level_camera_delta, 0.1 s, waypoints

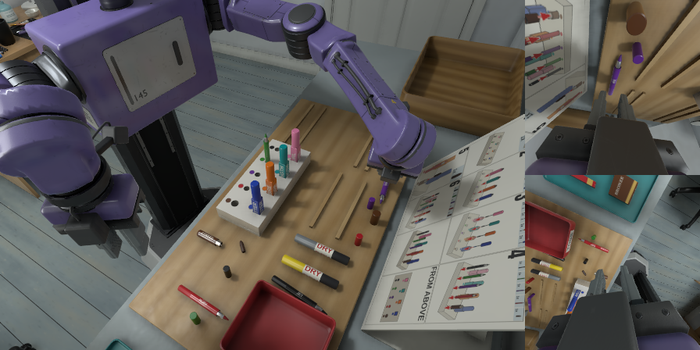R -222 391 230, 0 100 0, -100 0 -6, 30. L 243 540 478, 21 87 45, -90 0 43, 24. Base. Camera 610, -6 74 67, 100 7 0

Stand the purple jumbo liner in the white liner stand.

R500500500500500500500 L501511499500500500500 B500500500
